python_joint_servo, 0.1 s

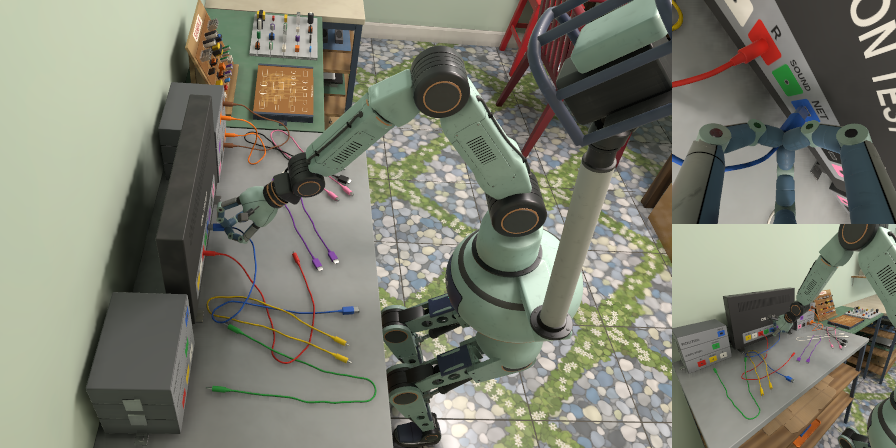R joints 3 22 111 -15 -10 76, 607 -21 75, 72 1 -70, 32 -89 32, 1, tips 0 -8 132, 6 4 129, -8 6 133. Torso joints 171. Base. Camera 481 931 1123, -9 -68 -73, -100 4 9
arm.servo_j([0.049, 0.385, 1.945, -0.258, -0.182, 1.324])
arm.gripper.move(0.001)
arm.move_thumb(0.000, -0.008, 0.132)
arm.move_index(0.006, 0.004, 0.129)
arm.move_middle(-0.008, 0.006, 0.133)
torso.move(0.171)
base.move(0.000, 0.000, 0.000)

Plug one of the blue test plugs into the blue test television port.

arm.servo_j([0.048, 0.403, 1.943, -0.200, -0.240, 1.266])
arm.gripper.move(0.000)
arm.move_thumb(0.000, 0.002, 0.126)
arm.move_index(-0.002, -0.001, 0.123)
arm.move_middle(0.005, -0.003, 0.122)
